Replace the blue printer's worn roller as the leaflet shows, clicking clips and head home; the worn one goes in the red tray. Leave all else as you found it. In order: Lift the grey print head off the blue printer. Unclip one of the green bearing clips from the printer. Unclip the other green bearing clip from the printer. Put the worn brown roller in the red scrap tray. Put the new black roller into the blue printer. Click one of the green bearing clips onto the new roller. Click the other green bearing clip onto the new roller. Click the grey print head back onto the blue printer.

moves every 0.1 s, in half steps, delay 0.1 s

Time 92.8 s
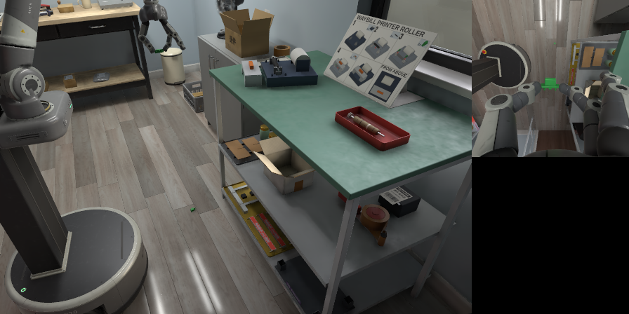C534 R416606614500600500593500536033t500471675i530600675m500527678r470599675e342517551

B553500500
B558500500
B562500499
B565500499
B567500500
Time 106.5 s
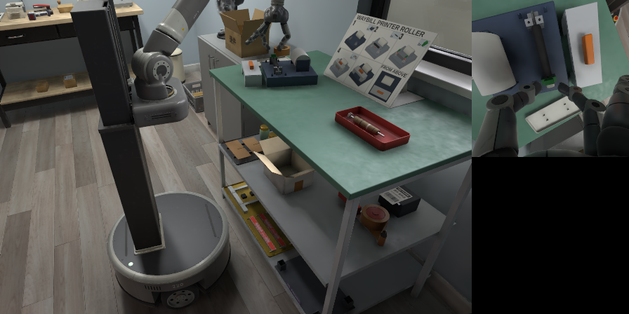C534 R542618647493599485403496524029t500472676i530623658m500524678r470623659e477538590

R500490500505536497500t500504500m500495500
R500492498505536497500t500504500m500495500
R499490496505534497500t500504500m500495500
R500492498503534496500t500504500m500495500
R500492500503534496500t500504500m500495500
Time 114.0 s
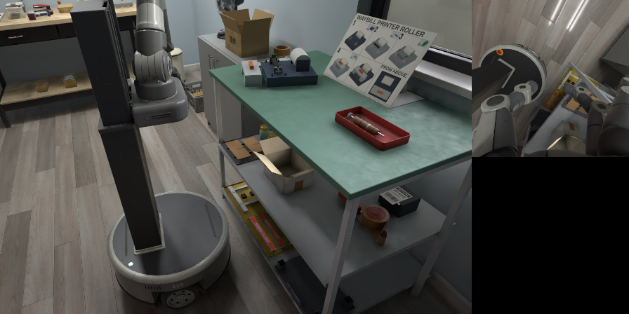C534 R413684642500600499563501578049t500463676i530625657m500535678r470622660e421524598

R508606499
R508608499
R508608499
R508606499
R508606499
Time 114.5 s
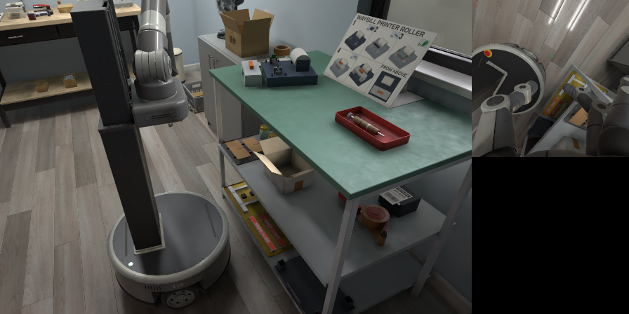C534 R414714642500600499563501578049t500463676i530625657m500535678r470622660e418545620

R508604499
R508598499
R506582499
R506560499
R504536499
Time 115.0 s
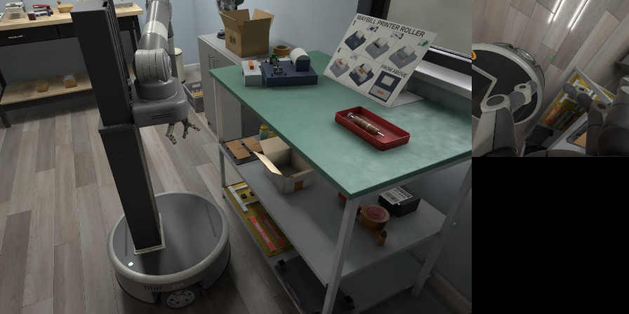C534 R416740641500600499563501578049t500463676i530625657m500535678r470622660e416571633

R502514498
hold
hold
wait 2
R500504500
R500512500e498512500
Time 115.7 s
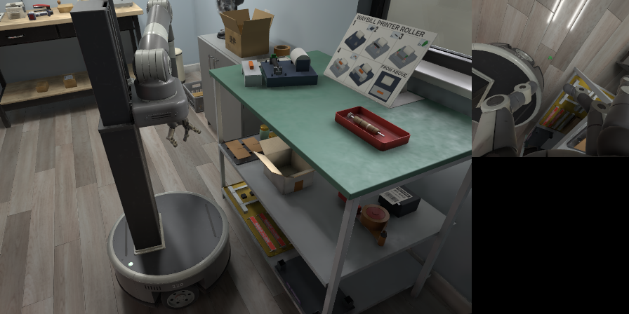C534 R416743641500600500563500578049t500463676i530625657m500535678r470622660e416575635

R500520500e498520500
R500526500e500526498
R500532500e500534498
R500542498e500542500
R500548500e500548502
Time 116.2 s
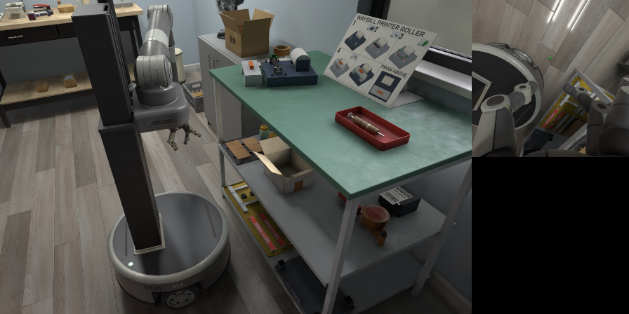C534 R416749641500600500563500578049t500463676i530625657m500535678r470622660e416582635

R500554500e499554504
R500546500e500546502
R500538500e500538500
R500538500e500538500
R500540500e500540500
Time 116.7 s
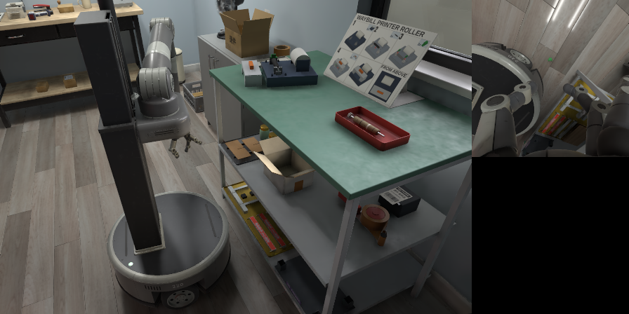C534 R416763641500600500562500578049t500463676i530625657m500535678r470622660e416595635

R500538500e500538500
R500536500e500536500
R500536500e500536500
R500536500e500536500
R500536498e500536500
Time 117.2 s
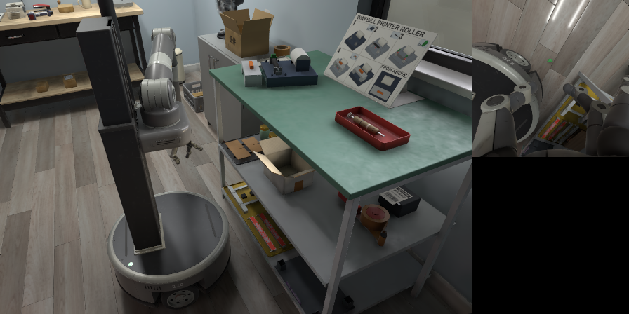C534 R416773641500600500563500578049t500463676i530625657m500535678r470622660e416606635

R500536500e500536500
R500536500e500538500
R500536500e500538500
R500534498e500534498
R500540500e500540500
